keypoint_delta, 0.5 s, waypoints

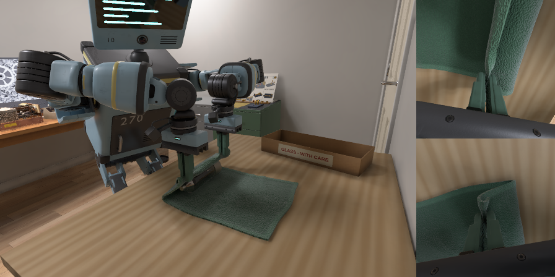R -66 273 556, -1 100 0, -82 -1 57, 6. L 38 273 723, -1 100 1, -82 -1 57, 4. Base. Camera 355, -1 30 95, 100 4 0

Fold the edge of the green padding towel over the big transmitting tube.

R516508487499499503506499498 L515509489506499496499499501
